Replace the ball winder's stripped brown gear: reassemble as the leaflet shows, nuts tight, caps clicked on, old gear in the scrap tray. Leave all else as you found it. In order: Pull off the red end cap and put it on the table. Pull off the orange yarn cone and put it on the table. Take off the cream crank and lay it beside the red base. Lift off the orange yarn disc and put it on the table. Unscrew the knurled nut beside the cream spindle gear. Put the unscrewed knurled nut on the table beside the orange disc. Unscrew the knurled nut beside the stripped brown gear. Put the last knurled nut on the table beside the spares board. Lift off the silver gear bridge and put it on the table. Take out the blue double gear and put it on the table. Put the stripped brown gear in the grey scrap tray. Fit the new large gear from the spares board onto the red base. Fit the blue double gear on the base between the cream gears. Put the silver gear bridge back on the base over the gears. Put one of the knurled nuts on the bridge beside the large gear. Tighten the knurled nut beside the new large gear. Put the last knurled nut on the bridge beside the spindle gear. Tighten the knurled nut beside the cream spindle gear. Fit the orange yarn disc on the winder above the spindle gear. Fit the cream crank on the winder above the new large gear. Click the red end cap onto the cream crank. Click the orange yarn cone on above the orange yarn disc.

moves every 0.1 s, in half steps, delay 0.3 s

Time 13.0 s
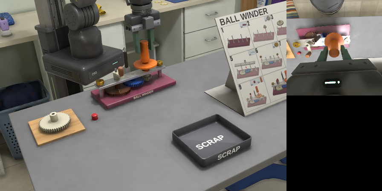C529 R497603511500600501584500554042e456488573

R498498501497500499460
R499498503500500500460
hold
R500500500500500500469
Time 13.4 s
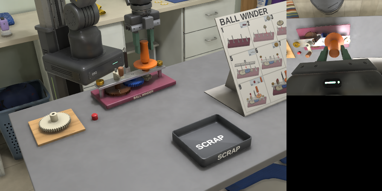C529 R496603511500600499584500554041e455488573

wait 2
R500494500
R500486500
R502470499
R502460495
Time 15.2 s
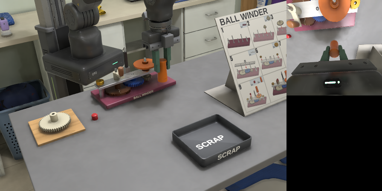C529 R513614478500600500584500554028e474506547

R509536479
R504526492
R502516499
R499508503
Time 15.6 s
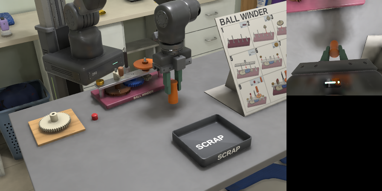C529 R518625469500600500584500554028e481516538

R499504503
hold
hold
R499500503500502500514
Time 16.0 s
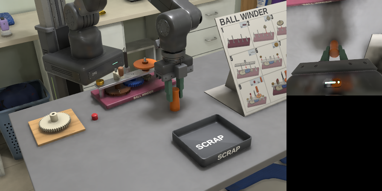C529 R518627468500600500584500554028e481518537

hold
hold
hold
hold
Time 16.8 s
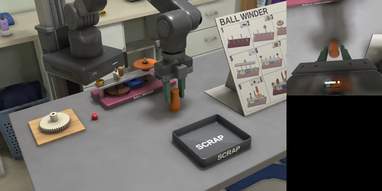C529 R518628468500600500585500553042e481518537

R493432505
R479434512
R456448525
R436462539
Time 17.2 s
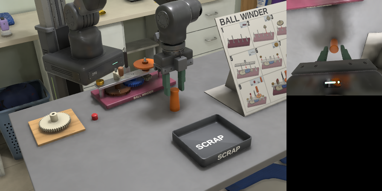C529 R517615469500600500585500553042e479513540

R420466549
R411468553
R409468553
R410476555
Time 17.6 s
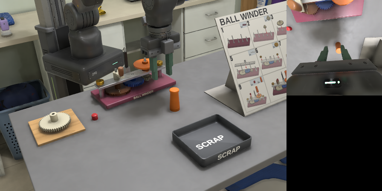C529 R502607478500600500585500553042e469502548

R408486556
R413498552
R421508547
R442518534
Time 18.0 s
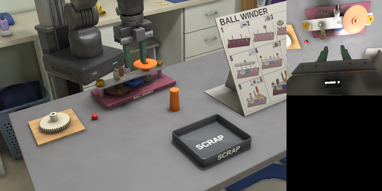C529 R485603488501600500585500553042e456492560

R470524518
R488522507
R495514504
R499508503
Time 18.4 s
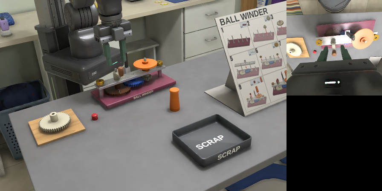C529 R472607496500600500585500553042e450489564

hold
hold
R499498503
hold
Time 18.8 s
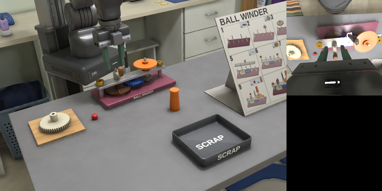C529 R472609496500600500585500553042e451490563

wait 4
R501516502
R501534502
R501538502500498500500
R500528500
R499520503
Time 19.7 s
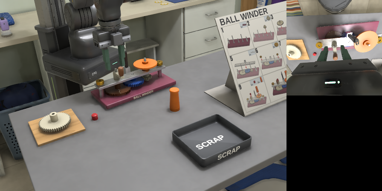C529 R472613496500600500585500553042e452491561

R499512503
R499504503
hold
hold
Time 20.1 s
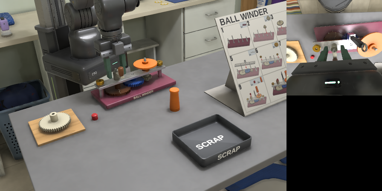C529 R472618496500600500584500554042e454492558

hold
R501498502500500500460
R501498502500500500460
R499498503500500500460
hold
R498500501500500500471
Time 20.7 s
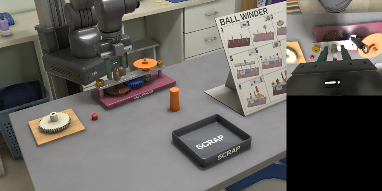C529 R472618496500600500584500554040e454492558

hold
R501488502
R501470502
R499450503
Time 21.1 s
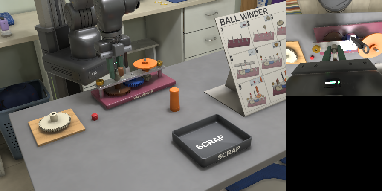C529 R472618496500600500584500554021e454493557

R498434501
R492440501500488500500
R480464499500472500500
R466490496500452500500
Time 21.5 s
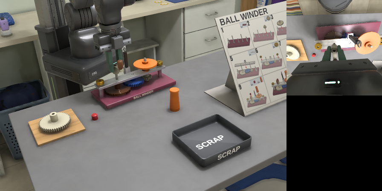C529 R472608496500600500584500554021e450489563

R452508492501430502500
R443520489501414502500
R438524489499406503500
R436526490499406503500
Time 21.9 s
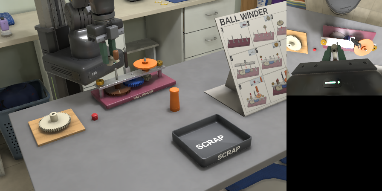C529 R463605494500600500553500585021e447488565

R439528491500408504500
R445542491499416503500
R454564492499430503500
R466576494499446503500
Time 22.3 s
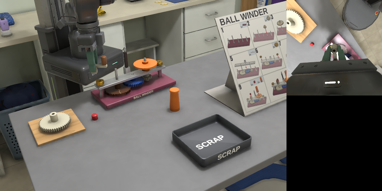C529 R450612492498600500485500599021e444490560

R475576496498460501500
R485562499498474501500
R492542501498488501500
R496526501
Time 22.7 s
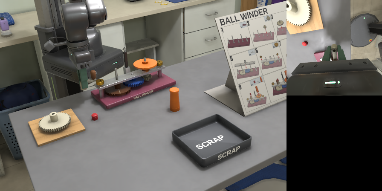C529 R443626490498600499452500588021e444495548

R499514503500498500500
R499506503
R501502502
hold
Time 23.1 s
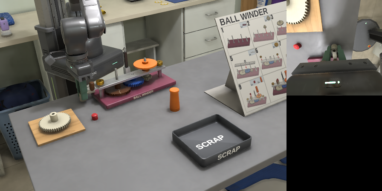C529 R442634490497600498446500584021e445498543

hold
R501500502500500500521
hold
hold
hold
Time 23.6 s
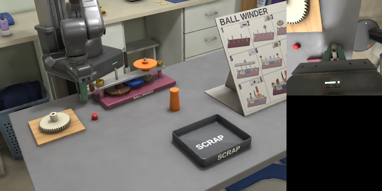C529 R442634490498600499446500584021e445498543

hold
hold
R502488506498504501500
R509472507498508501500
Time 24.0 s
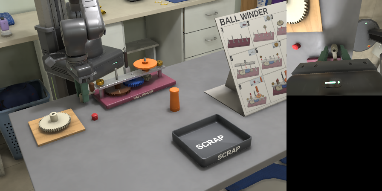C529 R442634490498600499446500584042e445498543

R517448511500514500500
R524422512500520500500
R536410516500530500500
R549410522501540497500
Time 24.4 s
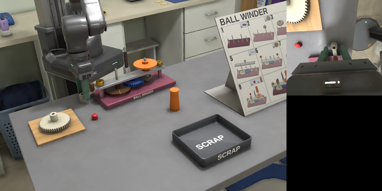C529 R444628491497600498452500587042e445495548

R561418526501550497500
R570426532502558499500
R577432533502564499500
R578436533501566497500
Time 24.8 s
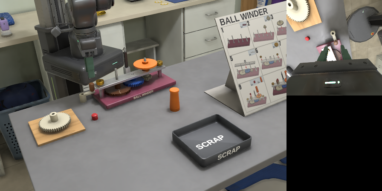C529 R456607496498600499485501599042e444488564

R581448534499568498500
R589470537499574498500
R593494538501576497500
R591512537500576496500
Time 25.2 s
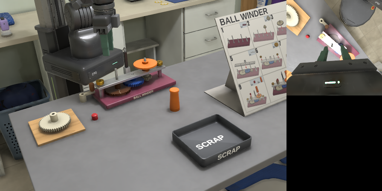C529 R472595502498600500529501596042e445485574

R578532533499566496500
R561550526499550498500
R540552515499534498500
R517542506501516497500
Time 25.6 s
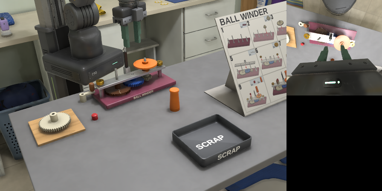C529 R493598510499600499578501563042e451486575

R503528503
R499516503500502500500
R499508503
hold
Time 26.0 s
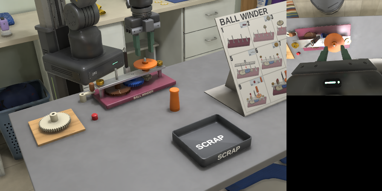C529 R497606511500600500584500554042e457489571

hold
hold
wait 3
R498512501
R498524501
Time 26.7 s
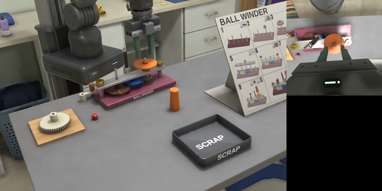C529 R497607511500600500585500553042e458489571

R500524500
R499518503
R499514503
R498508501
R498502501
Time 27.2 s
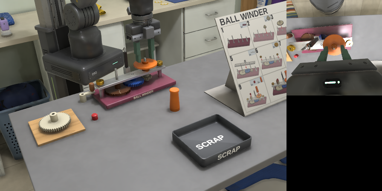C529 R497612511500600500585500553042e460490569

hold
hold
R499500503500498500460
R499500503500498500460
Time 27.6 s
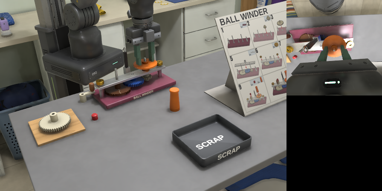C529 R497614511500600500585500553042e461491568

R498498501500500500460
R498498501499502498462
hold
R501498502500500500500
R501490502
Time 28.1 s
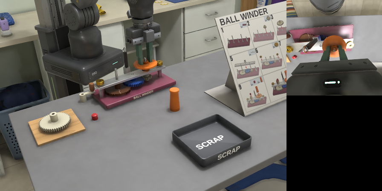C529 R496614511500600500584500554021e461491568

R498472501
R498452501
R499438503
R505440502
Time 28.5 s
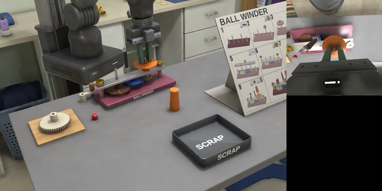C529 R497611511500600500585500553021e459490569

R513456501
R530480500
R549508499
R566530499
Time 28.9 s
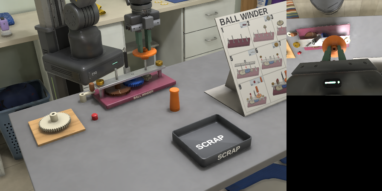C529 R497600511500600500585500553021e455487574

R578542498
R585548498
R587550499
R584554501
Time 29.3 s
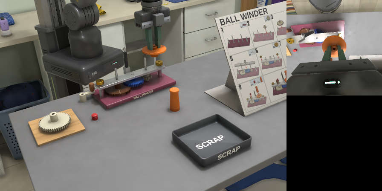C529 R512604511499600500585500553021e465492570

R578560498
R568560498
R551556500
R530546501
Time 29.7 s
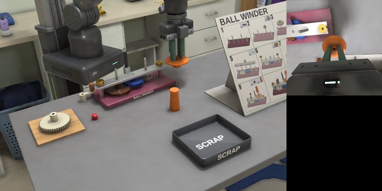C529 R528615510499600500585501553021e481501563

R513532500
R503520501
R500514500
hold
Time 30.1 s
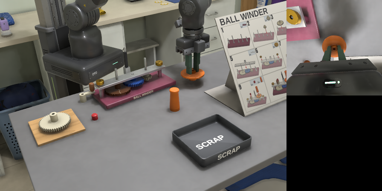C529 R538627510500600500585500553021e489508560

R498500501
hold
hold
hold
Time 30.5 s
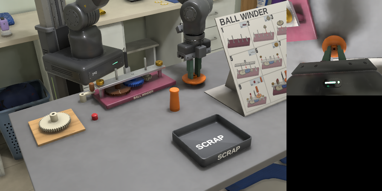C529 R539630510500600500585500553021e490509560

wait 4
R498500501500500500521
hold
R498498501
hold
hold
hold
R496490501500502500500
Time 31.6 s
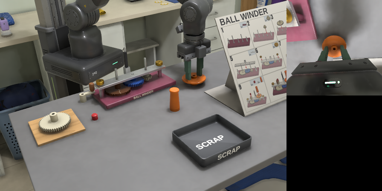C529 R539630509500600500585500553042e490509560

R494472502500506500500
R484460504500524500500
R471458509499552498500
R458460514500574500500
R452462516500586500500
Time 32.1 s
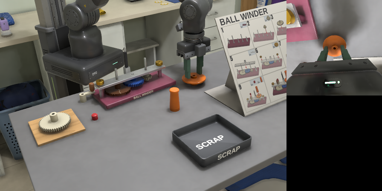C529 R537625510500600500589500546042e487507561

R448464515500592500500
R446466516500596500500
R447468518500598500500
R447472518500598500500
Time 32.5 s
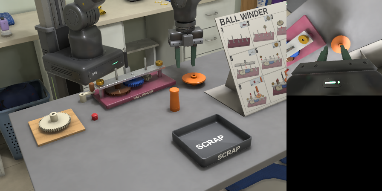C529 R528616513500600500599500485042e478499566

R447476518500596500500
R448478515502594499500
R456488514502582499500
R468504512500560500500
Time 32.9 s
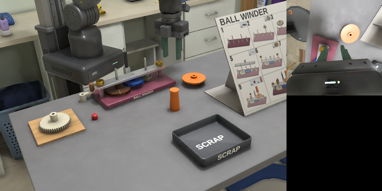C529 R517611516500600499569499428042e468493571

R481516507500536500500
R490524502500516500500
R494526502500506500500
R498518501
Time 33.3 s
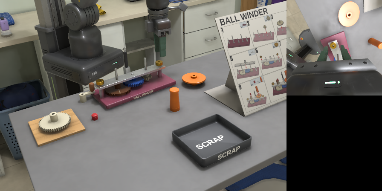C529 R509611519501600500520500402042e464491572

R498508501
hold
hold
hold
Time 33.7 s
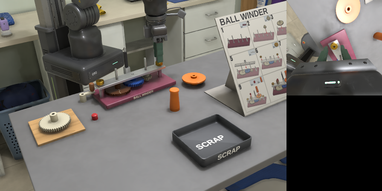C529 R509615519500600500517500401042e466492571

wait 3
R501512502
R501522502501500502500
R499520503
R499514503
hold
